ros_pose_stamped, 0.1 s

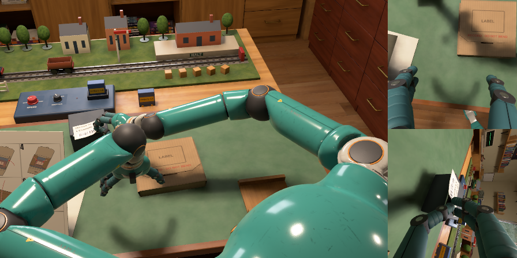R 777 21 98, 85 29 -43, 41 14 90, 0, tips 0 -5 143, 12 7 146, -12 6 146. L 494 83 129, 32 -13 -94, -44 -90 -3, 126, tips 0 75 146, 12 -74 147, -12 -74 147. Base. Camera -163 404 920, 60 -48 -65, -62 -78 0
right_pose: {position: {x: 0.7773, y: 0.0209, z: 0.0982}, orientation: {x: 0.492, y: 0.689, z: 0.433, w: 0.310}}
right_gripper: {position: 0.0000}
right_thumb: {thumb_x: 0.0000, thumb_y: -0.0047, thumb_z: 0.1435}
right_index: {index_x: 0.0115, index_y: 0.0065, index_z: 0.1456}
right_middle: {middle_x: -0.0115, middle_y: 0.0061, middle_z: 0.1457}
left_pose: {position: {x: 0.4938, y: 0.0826, z: 0.1294}, orientation: {x: 0.958, y: -0.227, z: 0.173, w: 0.025}}
left_gripper: {position: 0.1261}
left_thumb: {thumb_x: 0.0000, thumb_y: 0.0751, thumb_z: 0.1457}
left_index: {index_x: 0.0115, index_y: -0.0737, index_z: 0.1467}
left_middle: {middle_x: -0.0115, middle_y: -0.0742, middle_z: 0.1468}
base: {forward: 0.0000, left: 0.0000, turn_left: 0.000}

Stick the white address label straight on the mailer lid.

right_pose: {position: {x: 0.7836, y: 0.0178, z: 0.1103}, orientation: {x: 0.505, y: 0.709, z: 0.400, w: 0.287}}
right_gripper: {position: 0.0005}
right_thumb: {thumb_x: 0.0000, thumb_y: 0.0218, thumb_z: 0.1258}
right_index: {index_x: 0.0115, index_y: -0.0166, index_z: 0.1324}
right_middle: {middle_x: -0.0115, middle_y: -0.0171, middle_z: 0.1325}
left_pose: {position: {x: 0.4939, y: 0.0828, z: 0.1292}, orientation: {x: 0.958, y: -0.227, z: 0.173, w: 0.025}}
left_thumb: {thumb_x: 0.0000, thumb_y: 0.0756, thumb_z: 0.1452}
left_index: {index_x: 0.0115, index_y: -0.0730, index_z: 0.1464}
left_middle: {middle_x: -0.0115, middle_y: -0.0733, middle_z: 0.1466}
base: {forward: 0.0001, left: -0.0001, turn_left: 0.000}
